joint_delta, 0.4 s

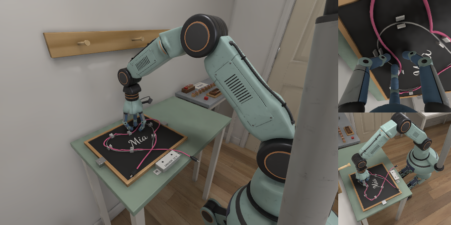R joints -7 29 85 -2 55 -130, 534 62 813, -1 0 -100, -74 67 1, 28, tips 0 -19 147, 25 14 150, -16 9 147. Torso joints 129. Base. Camera -10 448 1271, 56 -66 -50, -75 -66 3

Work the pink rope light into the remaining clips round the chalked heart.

R500505502500493500493t500501499i492495497m500500500
